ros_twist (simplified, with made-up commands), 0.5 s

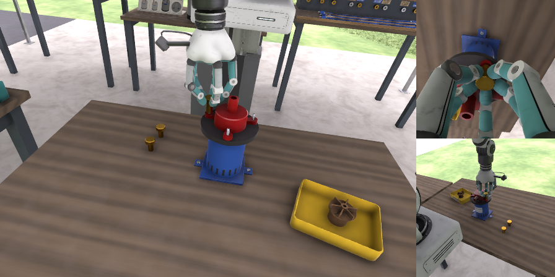R 525 31 194, 3 8 -100, -72 70 4, 22, tips 0 -19 147, 17 -6 146, 11 15 147, -11 16 147, -19 -5 147. Base. Camera 1047 107 475, -79 -11 -60, -19 98 7

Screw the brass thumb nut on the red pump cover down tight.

twist: {linear: {x: 0.000, y: -0.001, z: -0.001}, angular: {x: 0.04, y: 0.16, z: -1.92}}
gripper: {position: 0.006}
thumb: {thumb_x: 0.000, thumb_y: 0.009, thumb_z: -0.004}
index: {index_x: -0.013, index_y: 0.004, index_z: -0.007}
middle: {middle_x: -0.007, middle_y: -0.010, middle_z: -0.009}
ring: {ring_x: 0.007, ring_y: -0.011, ring_z: -0.010}
little: {little_x: 0.012, little_y: 0.002, little_z: -0.008}
cmd_vel: {linear: {x: 0.000, y: 0.000}, angular: {z: 0.000}}
